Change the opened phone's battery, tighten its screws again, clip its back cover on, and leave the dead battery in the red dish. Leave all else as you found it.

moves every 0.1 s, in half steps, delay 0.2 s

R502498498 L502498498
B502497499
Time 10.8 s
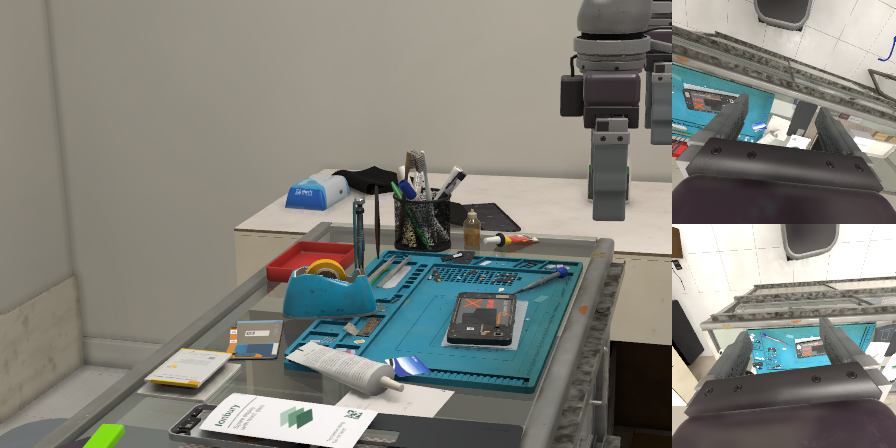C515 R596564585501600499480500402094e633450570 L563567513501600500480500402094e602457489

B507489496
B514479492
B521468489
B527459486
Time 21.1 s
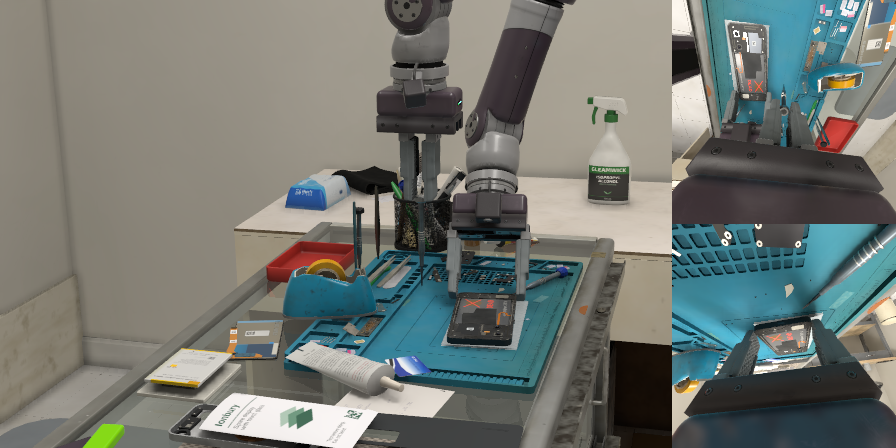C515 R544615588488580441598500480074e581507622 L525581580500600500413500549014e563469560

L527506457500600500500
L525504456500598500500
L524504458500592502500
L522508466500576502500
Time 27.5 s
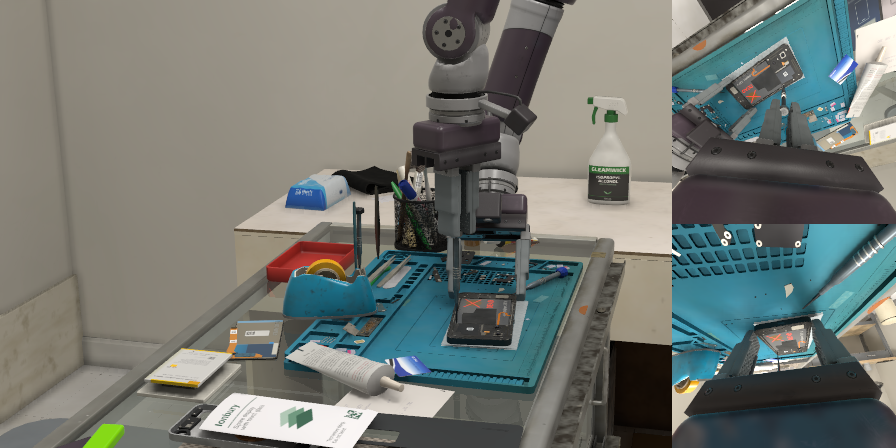C515 R544615588488580441598500480074e581507622 L533587565500600500433500426014e563468553

L502500500500384500500
L502500500500384500500
L504500500500384500500
L504500500500386500500
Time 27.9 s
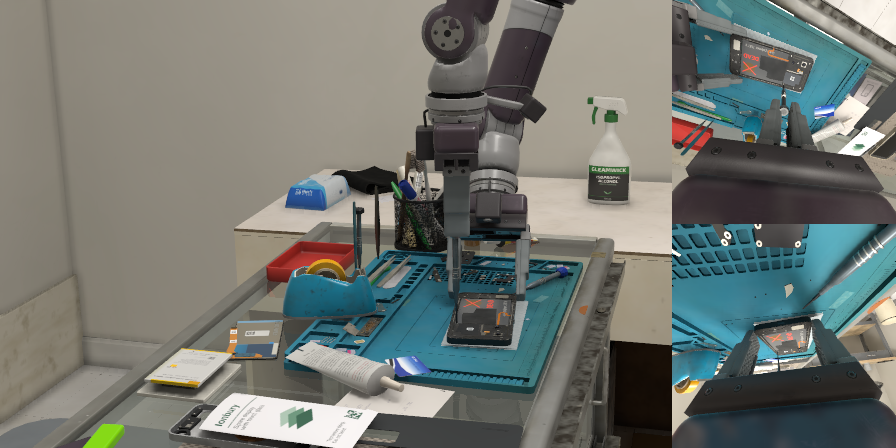C515 R544615588488580441598500480074e581507622 L533587565501600500510500401014e563468553

L502500500500384500500
L502500500500384500500
L502500500500384500500
L502500500500384502500
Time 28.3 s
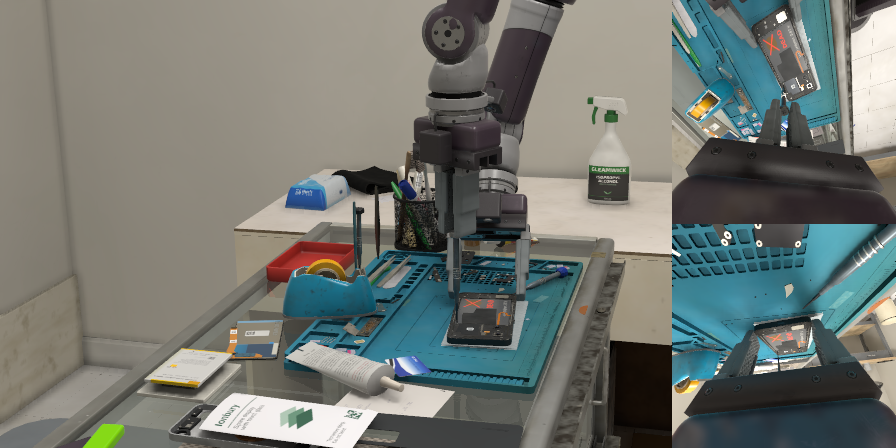C515 R544615588488580441598500480074e581507622 L533587565501600500581500441014e563468553

L502500500500384500500
L502500500500386500500
L502500500500386500500
L502498500500392500500
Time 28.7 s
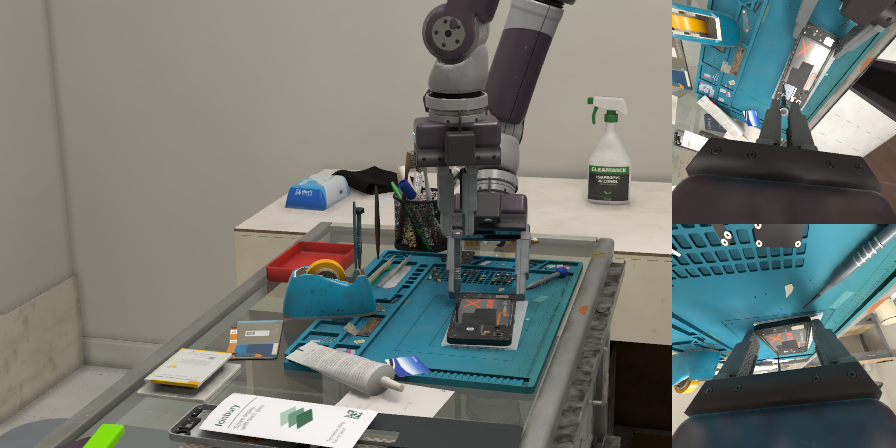C515 R544615588488580441598500480074e581507622 L533587565501600500598499520014e563469553

L502494500500432500500
L502490500500474502500
hold
hold
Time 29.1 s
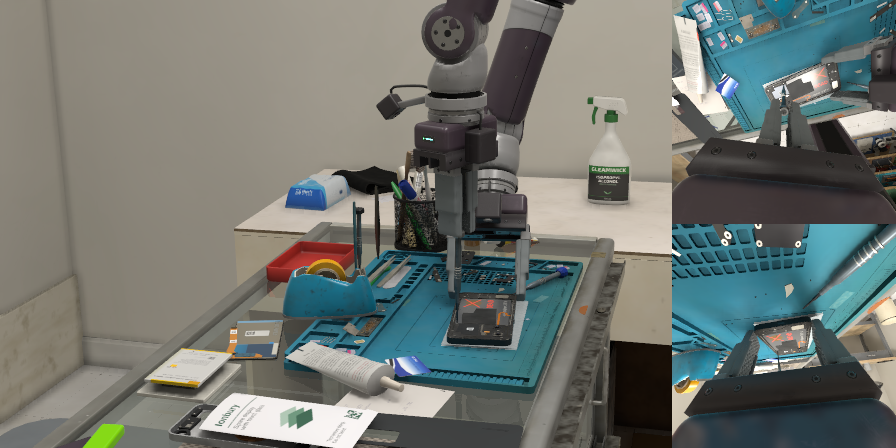C515 R544615588488580441598500480074e581507622 L533587565501600501568499573014e564468553

hold
hold
L502498500500544500500
L502498500500590500500
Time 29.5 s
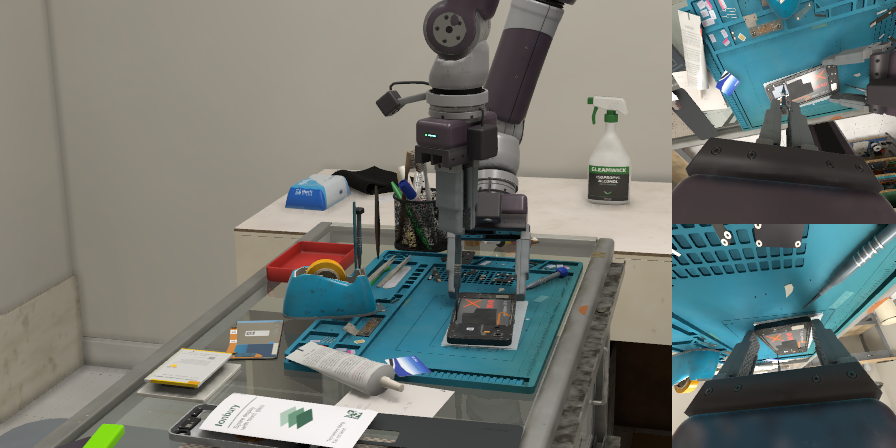C515 R544615588488580441598500480074e581507622 L533586565500600500568500573014e564468553

L502498500500608500500
L504498500500610500500
L504498500500610500500
L504498500500610500500
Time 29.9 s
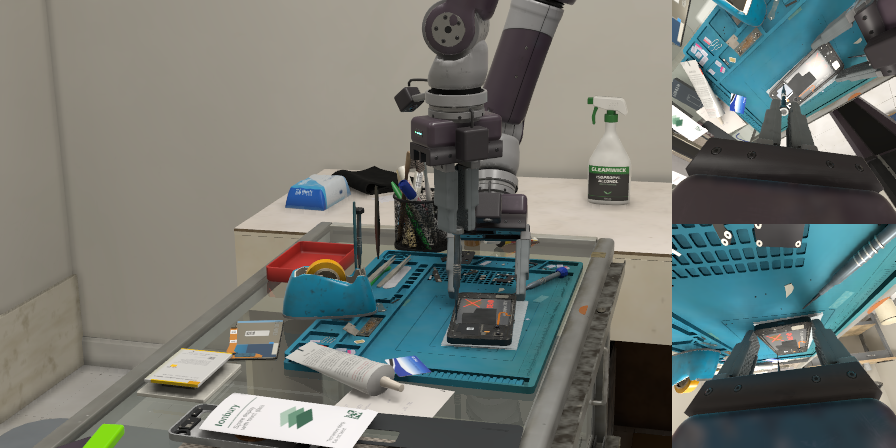C515 R544615588488580441598500480074e581507623 L532586566500600501598500521014e564468553

L502498498500610500500
L502498498500610500500
L502498500500612500500
L502498500500612502500
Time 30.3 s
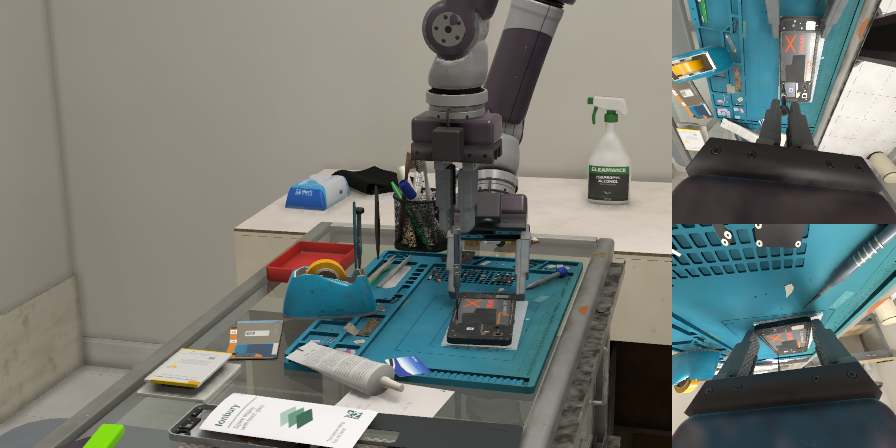C515 R544615588488580441598500480074e581507623 L533586565501600501584500445014e564468553

L502498500500612502500
L502498500500612500500
L502498500498612500500
L502498498500610500500
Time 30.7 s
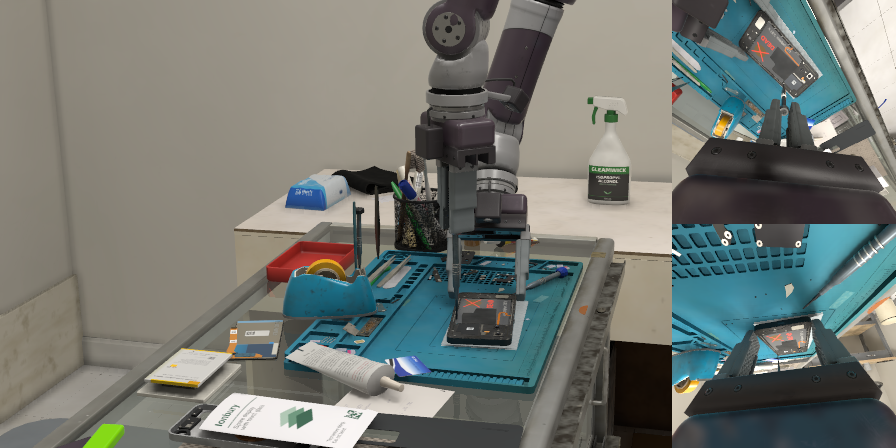C515 R544615588488580441598500480074e581507623 L533586565500600501517500402014e564468553

L502498500500610500500
L502498500500612502500
L502498500500612502500
L502498500500610500500
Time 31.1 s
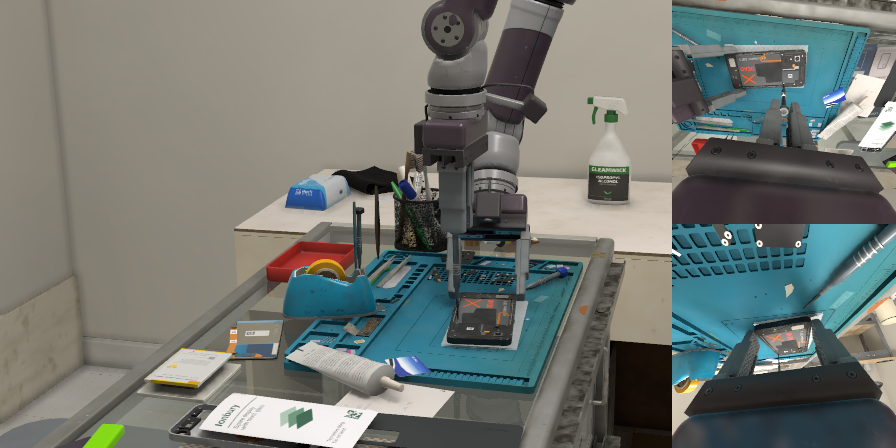C515 R544615588488580441598500480074e581507623 L532586565501600500441501419014e564468553

L502498500500610500500
L502498500500610502500
L504498500500612502500
L504498500500610500500
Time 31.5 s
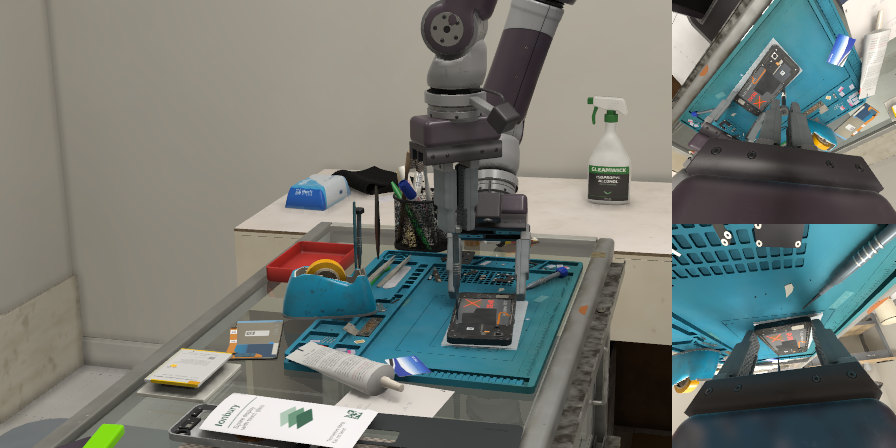C515 R544615588488580441598500480074e581507623 L532586565500600501400500497014e564468553

L502498500500612500500
L502498500500610502500
L502498500500612502500
L502498500500612502500
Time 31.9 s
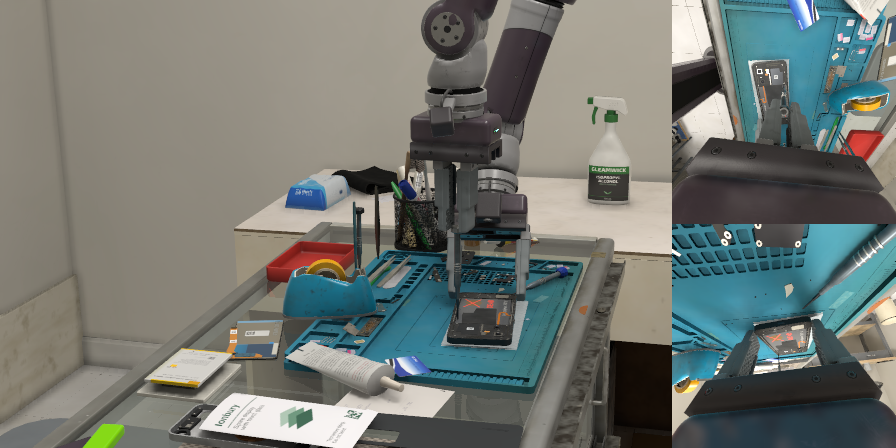C515 R544615588488580441598500480074e581507623 L532586565501600500422500562014e564468553

L502498500500610500500
L504498500500602500500
L502498500500566500500
L502500500500526500500
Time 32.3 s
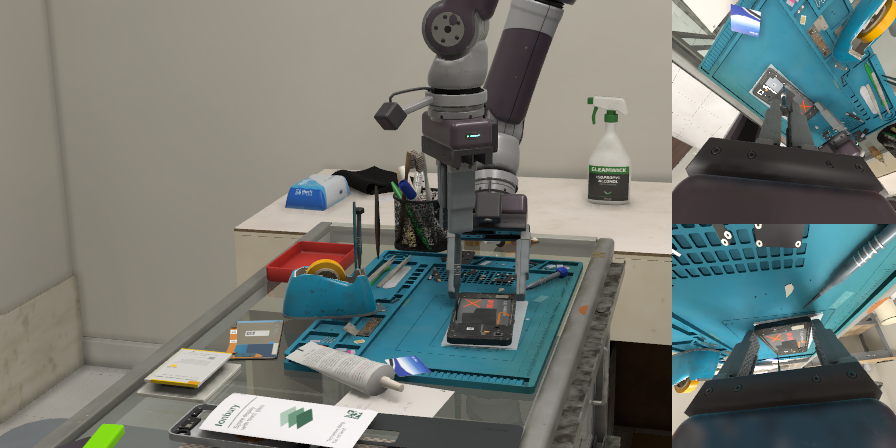C515 R544615588488580441598500480074e581507623 L532586565500600500490500599014e565468553

hold
hold
L502498500500502502500
hold
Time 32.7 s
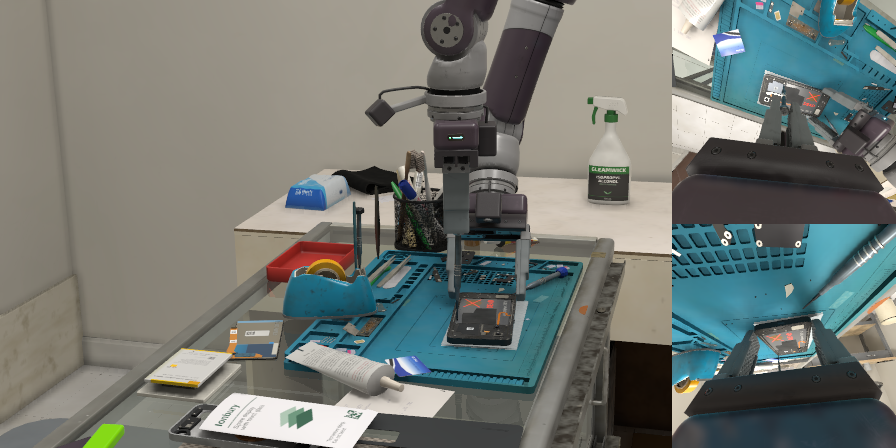C515 R544615588488580441598500480074e581507623 L532586565501600500510500600014e564468553

L504498500500500500500
hold
L502498500
hold
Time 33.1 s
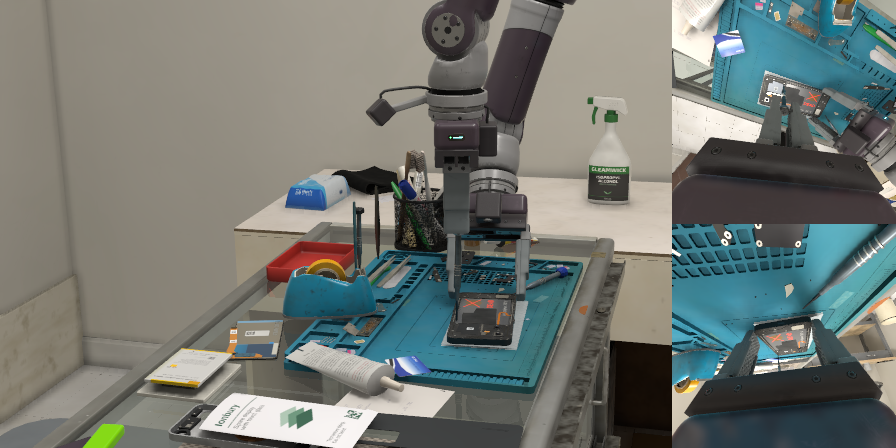C515 R544615588488580441598500480074e581507623 L533586565500600500510500599014e564468553

L504500500
L504502502
L504504502
hold
L502500500
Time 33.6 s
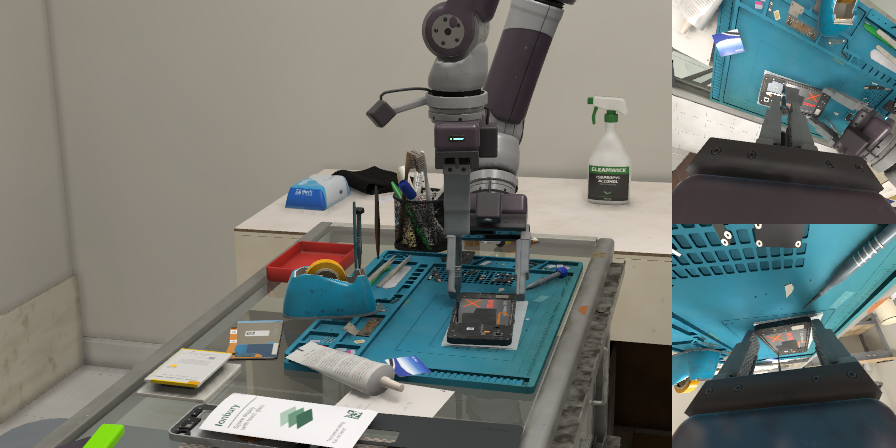C515 R544615588488580441598500480074e581507623 L533587566500600500510500599014e564469553

hold
hold
L502500500
L502500500500492500500
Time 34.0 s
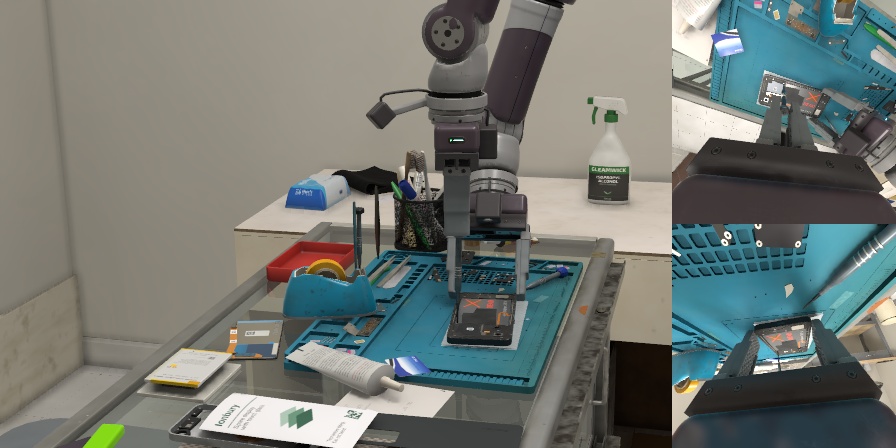C515 R544615588488580441598500480074e581507622 L533587566500600500510500599014e564469553

L502500500500454500500
L502500500500412500500
L502500500500390500500
L502500500500386500500
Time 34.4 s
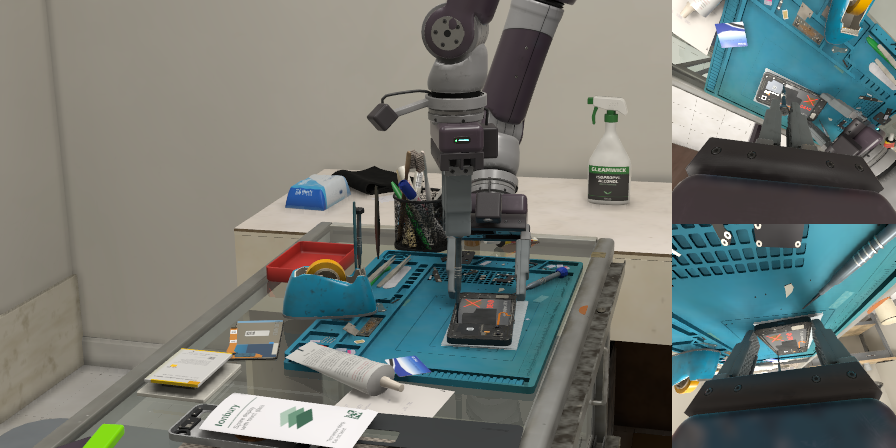C515 R544615588488580441598500480074e581507622 L533587566500600500478500598014e564469553

L502500498500384500500
L502500498500384500500
L504500498500384500500
L504500500500384500500
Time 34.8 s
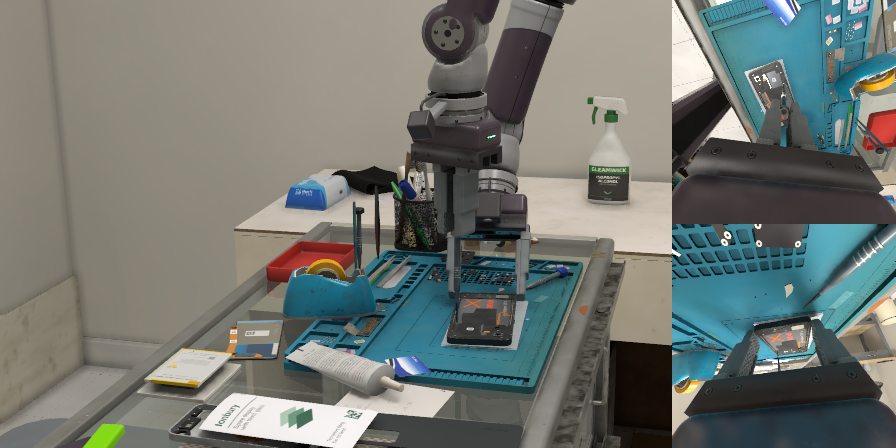C515 R544615588488580441598500480074e581507622 L532587566500600501414500550014e564469553

L504500500500384498500
L502500500500384498500
L502500498500384498500
L504500498500384500500
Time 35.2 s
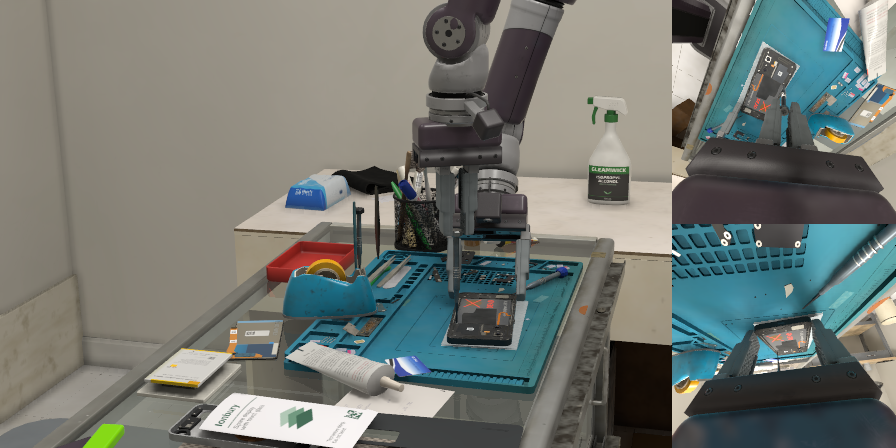C515 R544615588488580441598500480074e581507622 L532587566500600500408500460014e564469553

L504500500500384500500
L504500500500386500500
L504500500500386498500
L504500500502386498500
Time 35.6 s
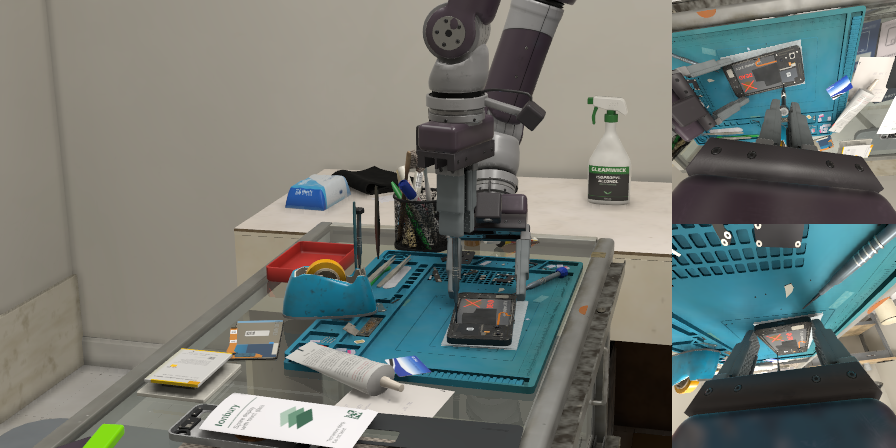C515 R544615588488580441598500480074e581507622 L533587565500600500459500409014e564469553

L502500500502384500500
L502500500500384500500
L504500500500386500500
L504500500500386500500
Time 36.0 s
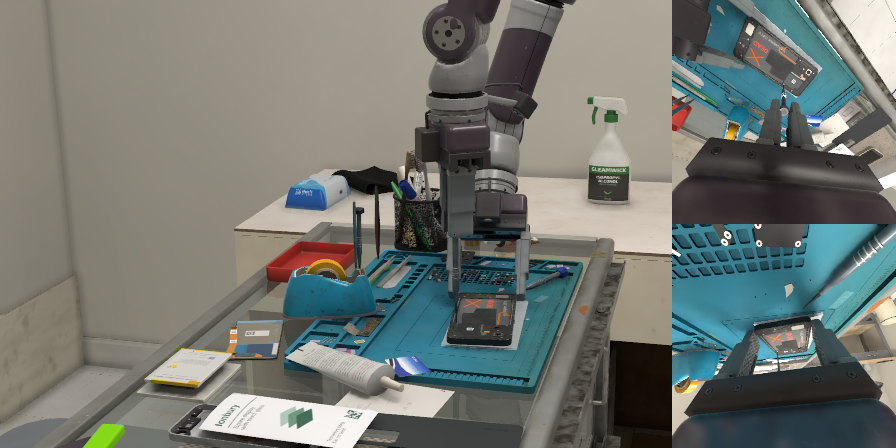C515 R544615588488580441598500480074e581507622 L533587565500600500540500408014e564469553

L504500500500384500500
L502500500500384500500
L502500500500386500500
L502500500500384500500
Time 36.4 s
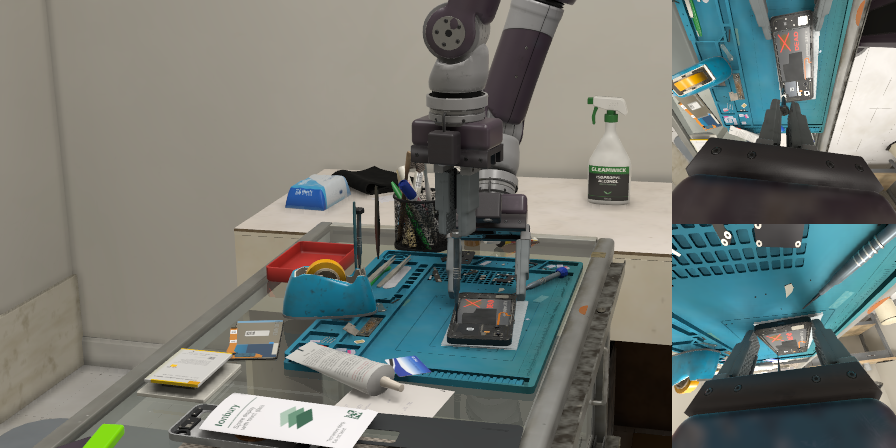C515 R544615588488580441598500480074e581507622 L533587566500600500595500468014e564469553

L504500500500384500500
L504500500500392500500
L504496500500430500500
L502490500500480500500
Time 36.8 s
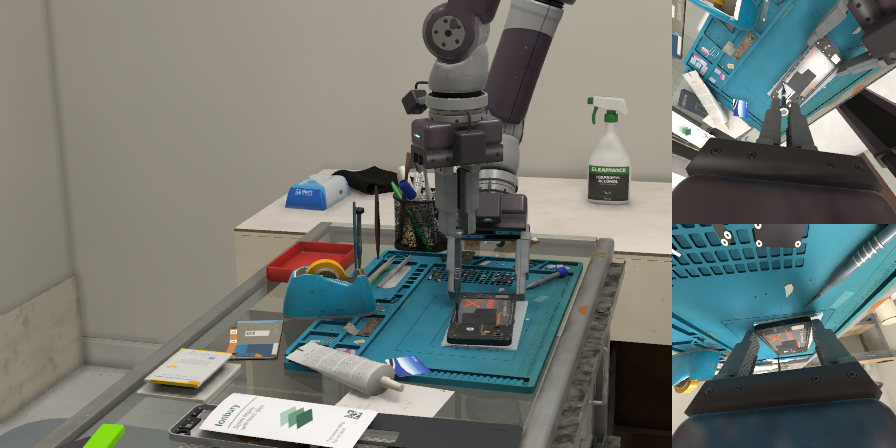C515 R544615588488580441598500480074e581507623 L533587566500600500588500547014e564469553

L502490500500542500500
L502494500500590500500
L502498500500610500500
L502498500500614500500
